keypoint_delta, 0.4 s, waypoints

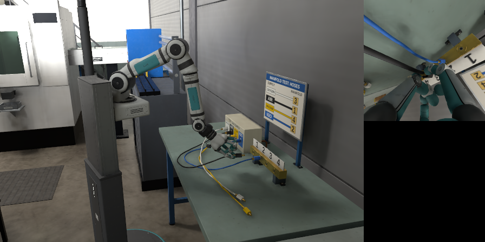R 265 674 1499, 73 67 -12, 66 -74 -11, 39, tips 0 28 100, 10 -2 144, 16 21 108, -16 22 108, -12 -5 146. Base. Camera 776, -1 30 95, 100 2 0

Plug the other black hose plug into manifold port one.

R524509541500499530497507547t500500500i487501492m499500500r499500500l513502492 B500500500
